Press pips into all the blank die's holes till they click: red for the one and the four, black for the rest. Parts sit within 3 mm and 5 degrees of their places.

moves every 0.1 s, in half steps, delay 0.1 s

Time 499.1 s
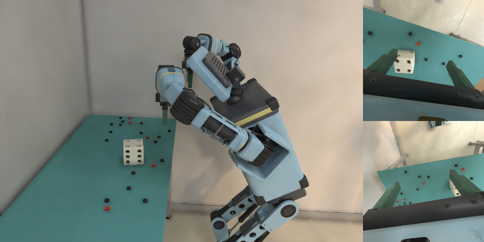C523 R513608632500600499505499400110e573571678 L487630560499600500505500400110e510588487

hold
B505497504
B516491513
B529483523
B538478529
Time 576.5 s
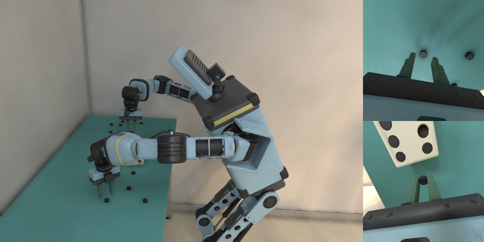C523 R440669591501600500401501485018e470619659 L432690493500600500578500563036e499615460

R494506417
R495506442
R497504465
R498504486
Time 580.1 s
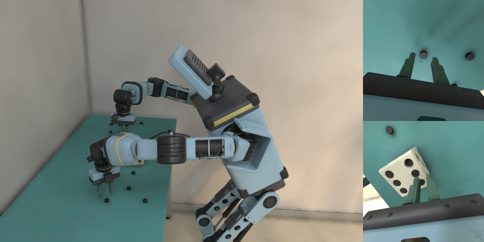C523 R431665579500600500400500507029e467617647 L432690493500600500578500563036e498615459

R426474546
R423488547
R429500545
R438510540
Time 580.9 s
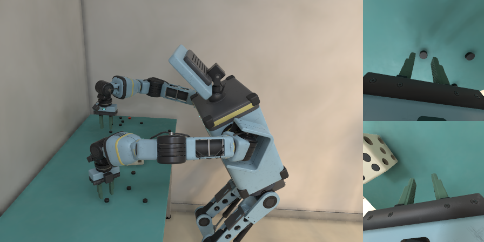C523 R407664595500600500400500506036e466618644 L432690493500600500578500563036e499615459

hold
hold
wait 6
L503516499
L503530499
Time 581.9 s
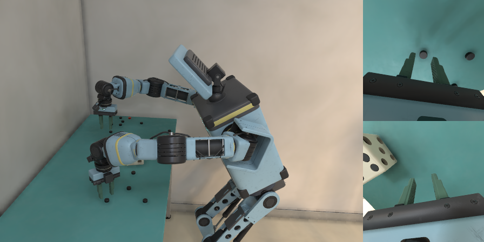C523 R408664595500600500400500506036e466618644 L432691493500600500578500563036e498616459

L500528500
L498518499
hold
hold
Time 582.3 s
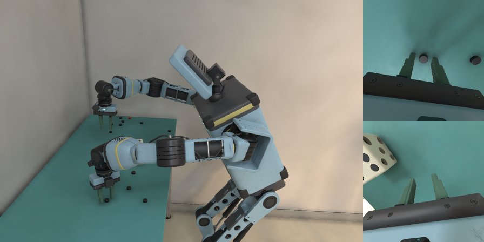C523 R407664595500600500400500507036e466618644 L432696492500600500578500563036e498618459

L500500500500500500473
hold
hold
hold
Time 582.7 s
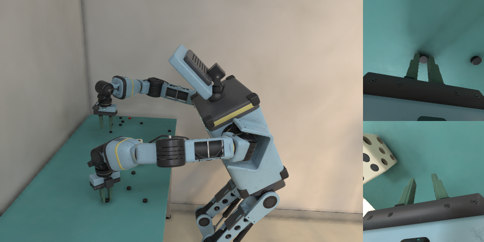C523 R407664595500600500400500507036e466618644 L432696492500600500578500563018e498618459

R501498503 L500498500
R499492515 L500484500
R499486533 L501466507
R502484563 L505444531
R502486590 L506430559
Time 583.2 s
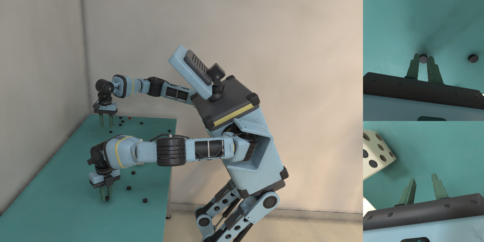C523 R407662600500600500400500506036e467617650 L432690494500600500578500563018e498614460

R500500598 L507434577
R499514587 L508444587e487462545
R499518560e514506540 L508454591
R500514536 L509460594
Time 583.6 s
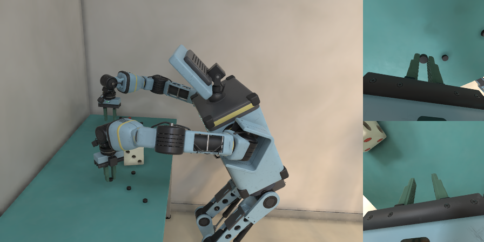C523 R408663620500600500400500507036e471618663 L434677511500600500578500563018e496606469

R500506513 L510466597
L511474599
L510476601
L510482601
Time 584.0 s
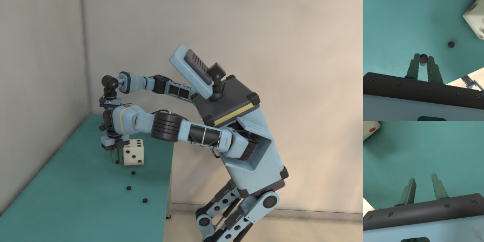C523 R408664622500600500400500506036e472619664 L436669533500600500578500563018e491603483

L510488601
R500500500 L510494601
L510500597
L509504585
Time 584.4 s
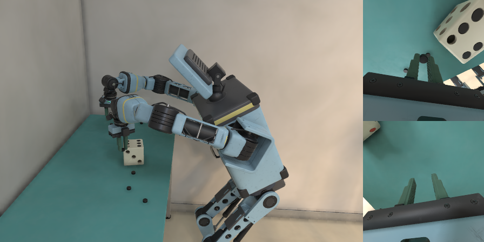C523 R408664622500600500400500507036e472619664 L439667555501600500578500563018e488603500

L506506561
R500500500 L504504538
L501502516
hold
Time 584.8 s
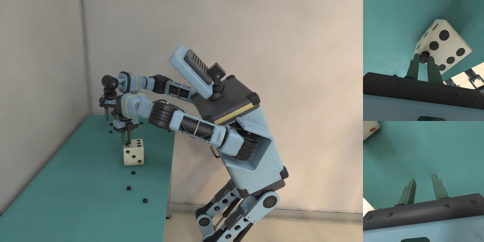C523 R408664622500600500400500506036e472619664 L440668567500600500578500563018e488605508

hold
L503504499
L503510499498502499500e502498505
L500516500498508499500
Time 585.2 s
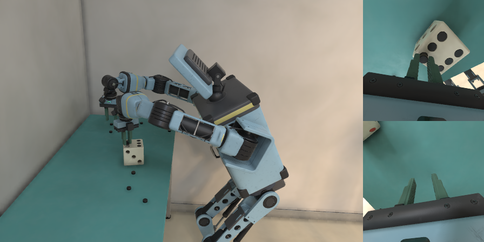C523 R408664622500600500400500506036e472619664 L440669567500600500578500563018e488605508

L500516500500516500500
L500510500500526500500
L500506500500530500500
L500502500500520500500
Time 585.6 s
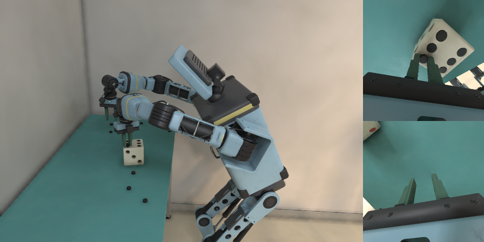C523 R408664622500600500400500507036e472619664 L440672567501600499586500550018e487607508

hold
hold
L500500500500500500510
L500500500500500500507
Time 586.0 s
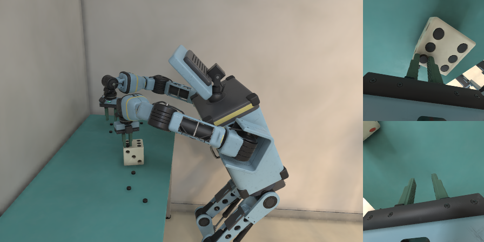C523 R408664622500600500400500507036e472619664 L440672567501600499589500545018e487607508

hold
hold
hold
L500494500
L500488500500500500483
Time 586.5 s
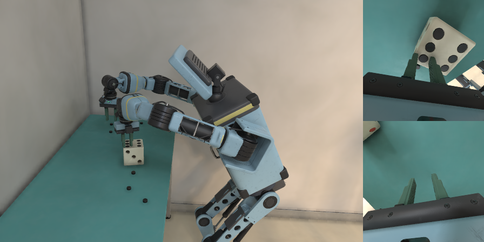C523 R408664622500600500400500507036e472619664 L440671567501600499589500545025e487607508

L500492500
L500502500
L500512500
L500520500
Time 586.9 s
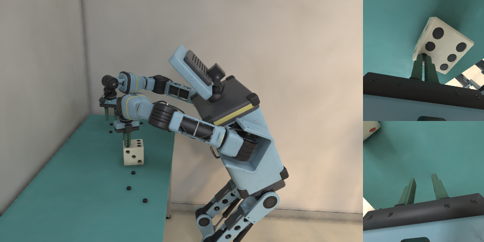C523 R408664622500600500400500506036e472619664 L440671567500600499589500545007e487607508

L500522500
L500526500
L500526500
hold
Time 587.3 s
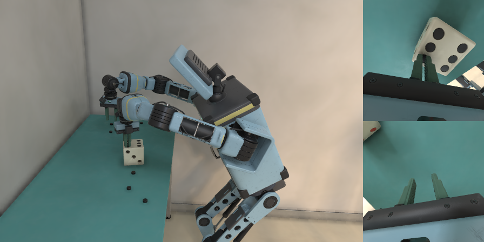C523 R408664622500600500400500506036e472619664 L440672567500600500589501545007e487607507

hold
R504498491504498500540 L500510500
R513496478511496501540 L504494493
R529492459517494502540 L517484461
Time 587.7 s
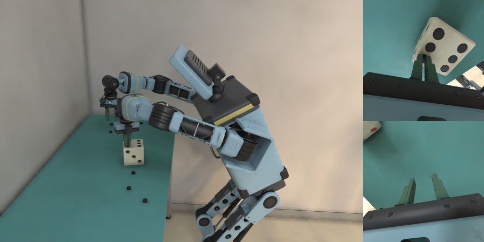C523 R409664620500600504400499505051e472618663 L441672567500600499589500545007e487607507

R545486444524494501540 L533478425500498500529
R550486435528492503540e488472456 L541486404e524464398
R549494433528490503530e490462448 L543498401e529472396
R549498437529492501500e494448437 L543506401e533484398
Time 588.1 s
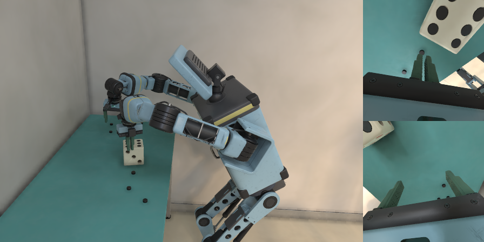C523 R420661606497597523400497498109e469612654 L449669548500600499589500546007e492600486

R549500437529492501500e497446429 L543510401e537490402
R550502435526492502500e499450421 L543516401e542496407
R550504435526492502500e503454412 L542520402e544504410
R547510436529492501500e506466407 L541526404501500498500e547510414
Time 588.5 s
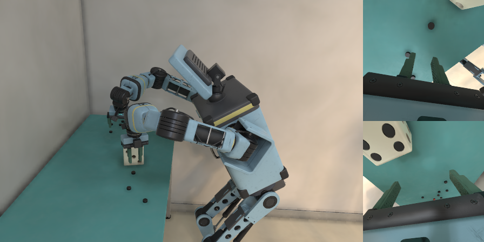C523 R430661592493590542400497491110e469601637 L458672526500600499589500546036e501599465

R547512436529490501500e505482404 L540530406
R547514436526490502500e512482399 L539538408
R546520438526492502500e515494398 L539544412500500500500
R542522443524492501500e513510406 L535548421
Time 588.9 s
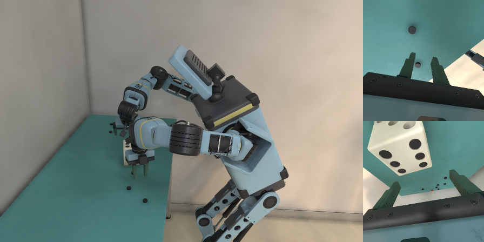C523 R441664578489579560401498484110e472598615 L467680506500600500589500546036e513603448

R536524451521494502500 L528550434
R524518465515496501500 L519542458
R514514480509496500500 L512528477
R506508492504498500500 L504514491
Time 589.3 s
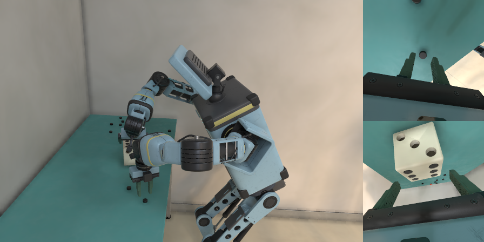C523 R447668570486571569402500479110e474601601 L471689495500600500589500546036e519609440

hold
hold
hold
R498510504
R497524510
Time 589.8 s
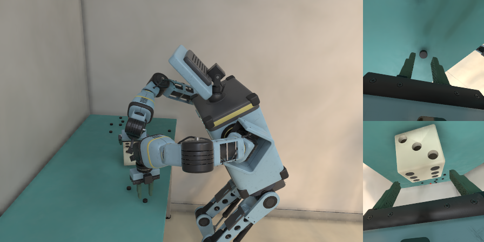C523 R447669569485571569402500479110e474602601 L472690495500600500589500546036e519609440

R495546520 L500508500
R494560526 L500518500
R494562526 L500522500
R496554521 L500522500
